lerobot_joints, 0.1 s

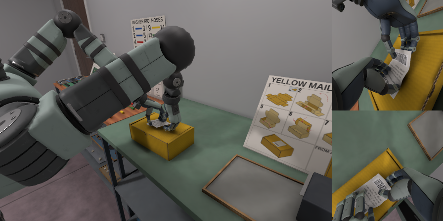R joints 115 15 61 86 62 -29 71, 514 -37 957, -2 70 -71, 2 -71 -71, 16, tips 13 27 105, 17 58 105, 3 53 105, -11 52 102. L joints 133 2 36 112 27 13 -4, 508 28 941, 1 -1 -100, -96 27 -2, 41, tips 13 -13 105, 18 -68 105, 3 -65 105, -11 -66 102. Torso joints 729. Base. Camera 71 -545 1317, 60 69 -41, 73 -68 -6
{"right_j1.pos": 115.2, "right_j2.pos": 15.0, "right_j3.pos": 61.1, "right_j4.pos": 86.0, "right_j5.pos": 61.5, "right_j6.pos": -28.6, "right_j7.pos": 71.4, "right_grip.pos": 20, "right_thumb_x.pos": 12.7, "right_thumb_y.pos": 26.8, "right_thumb_z.pos": 104.7, "right_index_x.pos": 17.0, "right_index_y.pos": 58.2, "right_index_z.pos": 104.9, "right_middle_x.pos": 3.2, "right_middle_y.pos": 53.1, "right_middle_z.pos": 105.0, "right_ring_x.pos": -11.0, "right_ring_y.pos": 52.2, "right_ring_z.pos": 102.3, "left_j1.pos": 132.8, "left_j2.pos": 2.3, "left_j3.pos": 36.2, "left_j4.pos": 111.8, "left_j5.pos": 27.2, "left_j6.pos": 13.3, "left_j7.pos": -3.6, "left_grip.pos": 50, "left_thumb_x.pos": 12.7, "left_thumb_y.pos": -13.1, "left_thumb_z.pos": 104.6, "left_index_x.pos": 18.2, "left_index_y.pos": -67.8, "left_index_z.pos": 105.4, "left_middle_x.pos": 3.3, "left_middle_y.pos": -64.9, "left_middle_z.pos": 105.0, "left_ring_x.pos": -10.9, "left_ring_y.pos": -66.2, "left_ring_z.pos": 102.0, "t1.pos": 728.9, "forward.pos": 0.0, "left.pos": 0.0, "turn_left.pos": 0.0}

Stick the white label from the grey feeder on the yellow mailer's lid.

{"right_j1.pos": 115.2, "right_j2.pos": 15.0, "right_j3.pos": 61.0, "right_j4.pos": 85.8, "right_j5.pos": 61.6, "right_j6.pos": -28.7, "right_j7.pos": 71.3, "right_grip.pos": 18, "right_thumb_x.pos": 12.8, "right_thumb_y.pos": 26.4, "right_thumb_z.pos": 104.8, "right_index_x.pos": 18.0, "right_index_y.pos": 54.2, "right_index_z.pos": 104.9, "right_middle_x.pos": 3.2, "right_middle_y.pos": 51.8, "right_middle_z.pos": 104.9, "right_ring_x.pos": -11.0, "right_ring_y.pos": 53.2, "right_ring_z.pos": 102.3, "left_j1.pos": 132.1, "left_j2.pos": 2.0, "left_j3.pos": 36.0, "left_j4.pos": 111.3, "left_j5.pos": 27.2, "left_j6.pos": 12.7, "left_j7.pos": -3.8, "left_grip.pos": 53, "left_thumb_x.pos": 12.9, "left_thumb_y.pos": -13.5, "left_thumb_z.pos": 104.7, "left_index_x.pos": 18.5, "left_index_y.pos": -71.1, "left_index_z.pos": 105.5, "left_middle_x.pos": 3.3, "left_middle_y.pos": -65.1, "left_middle_z.pos": 105.2, "left_ring_x.pos": -10.9, "left_ring_y.pos": -66.0, "left_ring_z.pos": 102.0, "t1.pos": 728.5, "forward.pos": 0.1, "left.pos": 0.0, "turn_left.pos": 0.0}
